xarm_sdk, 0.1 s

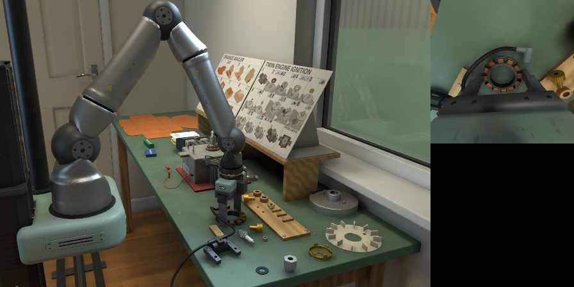R 436 -47 15, 0 0 -100, 73 68 0, 87. Base. Camera 42 -991 539, 33 90 -29, 94 -35 0
arm.set_servo_cartesian([435.5, -47.3, 14.7, -179.8, -0.1, 133.1])
arm.set_gripper_position(676)
base.move(0.0, 0.0, 0.0)

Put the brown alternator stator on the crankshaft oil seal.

arm.set_servo_cartesian([435.6, -47.2, 21.3, -179.9, -0.1, 133.2])
arm.set_gripper_position(580)
base.move(0.0, 0.2, 0.0)
